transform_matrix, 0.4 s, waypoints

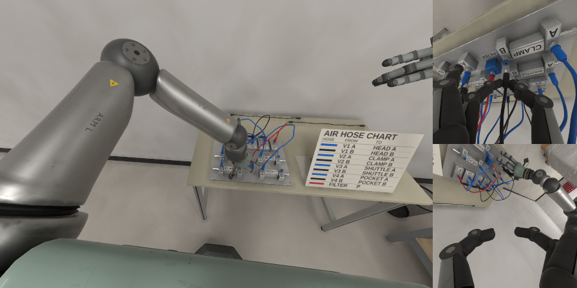R 561 -387 1365, 20 76 -62, -69 56 47, 30, tips 0 -25 129, 23 102 129, 0 23 131, -23 102 130. L 532 -76 973, 43 -20 -88, 44 90 1, 6, tips 0 15 144, 23 -79 145, 0 -9 146, -23 -78 145. Base. Head 6 49. Camera 133 4 1556, 65 7 -76, 10 -99 0
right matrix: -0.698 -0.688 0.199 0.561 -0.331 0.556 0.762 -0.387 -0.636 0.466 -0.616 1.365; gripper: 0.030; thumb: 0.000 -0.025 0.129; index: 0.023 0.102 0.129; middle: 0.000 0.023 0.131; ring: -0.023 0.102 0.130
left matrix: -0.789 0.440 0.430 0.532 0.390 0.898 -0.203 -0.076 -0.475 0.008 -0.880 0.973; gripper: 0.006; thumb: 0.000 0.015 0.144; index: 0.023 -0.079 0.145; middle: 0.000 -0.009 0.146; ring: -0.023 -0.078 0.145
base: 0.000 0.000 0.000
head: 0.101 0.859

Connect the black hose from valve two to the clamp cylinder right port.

right matrix: -0.698 -0.688 0.200 0.561 -0.333 0.558 0.760 -0.387 -0.634 0.464 -0.619 1.365; index: 0.023 0.102 0.130; middle: 0.000 0.024 0.131
left matrix: -0.789 0.440 0.429 0.531 0.390 0.898 -0.203 -0.076 -0.475 0.007 -0.880 0.970; gripper: 0.000; thumb: 0.000 -0.002 0.137; middle: 0.000 0.014 0.133; ring: -0.023 -0.078 0.146
head: 0.102 0.856
